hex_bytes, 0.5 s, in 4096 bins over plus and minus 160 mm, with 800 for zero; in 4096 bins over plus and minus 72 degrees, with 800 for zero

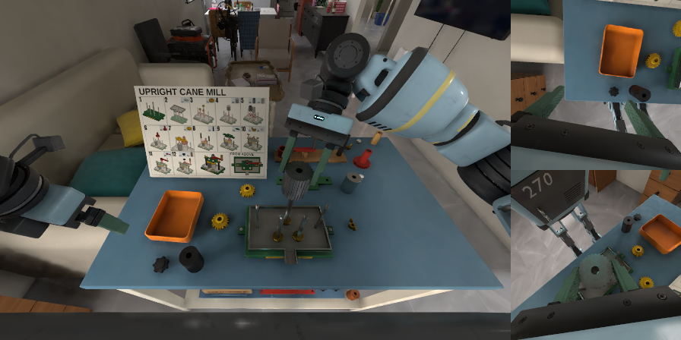R 87 274 239, -32 77 -55, -87 -1 50, 55. L -311 326 158, 2 99 16, 98 1 -18, 110. Base. Head 0 48. Camera 511, 0 74 67, 100 0 0

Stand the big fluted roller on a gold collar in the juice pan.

7A57FB86A80080080096F800800800800800800000800800800800800
